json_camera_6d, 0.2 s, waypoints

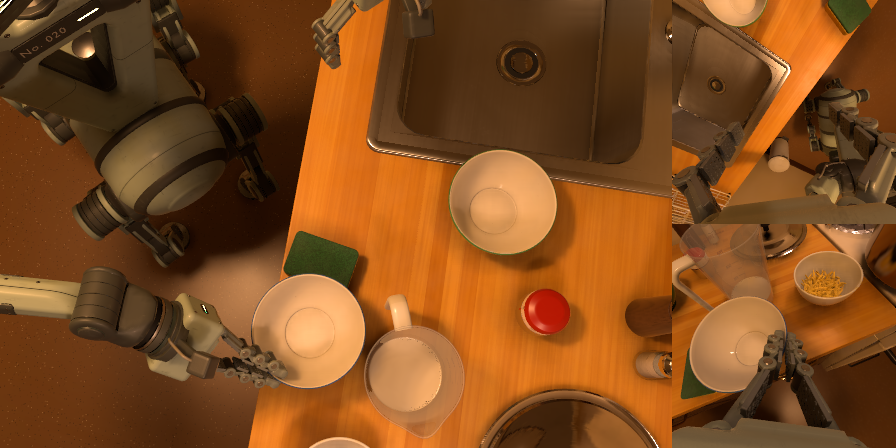R -85 190 824, 68 43 60, -61 78 12, 4. L 47 -224 742, 2 21 98, -82 57 -11, 116. Camera 1839, -1 -21 -98
{"right": {"position": [-0.085, 0.190, 0.824], "rotation": [0.415, 0.446, -0.793, -0.608, 0.784, 0.122], "gripper": 0.004}, "left": {"position": [0.047, -0.224, 0.742], "rotation": [0.579, 0.796, -0.176, -0.815, 0.569, -0.106], "gripper": 0.116}}

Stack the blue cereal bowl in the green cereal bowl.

{"right": {"position": [-0.087, 0.173, 0.787], "rotation": [0.409, 0.448, -0.795, -0.606, 0.785, 0.131], "gripper": 0.001}, "left": {"position": [0.047, -0.224, 0.741], "rotation": [0.579, 0.796, -0.177, -0.815, 0.569, -0.106], "gripper": 0.116}}
